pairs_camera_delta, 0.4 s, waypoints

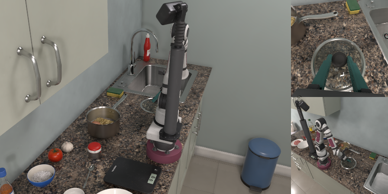R 62 8 1689, -49 53 69, 60 -36 71, 40. Camera 949, 4 -88 -48

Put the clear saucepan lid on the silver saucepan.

position x=-150 y=-26 z=-66 rotation rx=+0.9 ry=-17.9 rz=-8.9 grip=-10
